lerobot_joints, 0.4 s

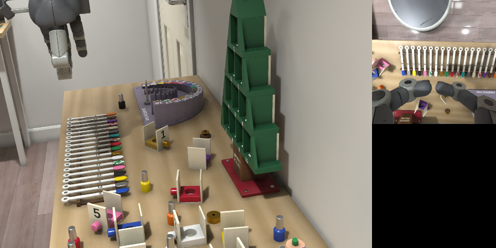R joints -30 14 -46 130 2 48 -97, 439 -86 224, 0 -1 -100, 53 85 -1, 5, tips 0 -16 158, 30 125 157, 0 13 160, -30 125 157. Torso joints 817. Camera 22 -944 513, 59 70 -41, 74 -67 -6
{"j1.pos": -30.0, "j2.pos": 13.9, "j3.pos": -46.0, "j4.pos": 130.0, "j5.pos": 2.1, "j6.pos": 48.1, "j7.pos": -97.1, "grip.pos": 4, "thumb_x.pos": 0.0, "thumb_y.pos": -16.1, "thumb_z.pos": 157.8, "index_x.pos": 30.3, "index_y.pos": 124.6, "index_z.pos": 156.6, "middle_x.pos": 0.0, "middle_y.pos": 12.7, "middle_z.pos": 159.7, "ring_x.pos": -30.3, "ring_y.pos": 124.6, "ring_z.pos": 156.6, "t1.pos": 816.6}

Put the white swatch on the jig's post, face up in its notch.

{"j1.pos": -29.6, "j2.pos": 13.8, "j3.pos": -46.0, "j4.pos": 130.0, "j5.pos": 2.2, "j6.pos": 48.1, "j7.pos": -97.5, "grip.pos": 4, "thumb_x.pos": 0.0, "thumb_y.pos": -16.0, "thumb_z.pos": 158.0, "index_x.pos": 30.3, "index_y.pos": 124.3, "index_z.pos": 156.4, "middle_x.pos": 0.0, "middle_y.pos": 13.6, "middle_z.pos": 160.1, "ring_x.pos": -30.3, "ring_y.pos": 124.3, "ring_z.pos": 156.4, "t1.pos": 816.6}
